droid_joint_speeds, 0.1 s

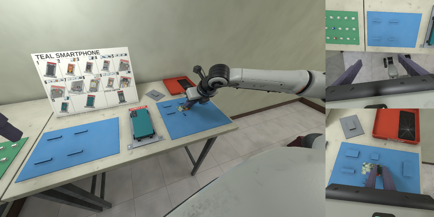R joints 107 81 -110 123 -115 68 -122, 479 -384 23, 49 -9 -86, -18 -98 0, 18. L joints -34 136 54 100 127 -92 44, 418 249 208, 0 0 -100, 0 -100 0, 128. Torso joints 292. Head -28 42. Camera 143 -40 408, 65 -35 -67, -48 -88 0

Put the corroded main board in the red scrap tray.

[0.00, 0.00, 0.00, 0.00, -0.01, -0.01, 0.00, 0.88, 0.00, 0.00, 0.00, 0.00, 0.00, 0.00, 0.00, 0.00, 0.000, 0.00, 0.00]
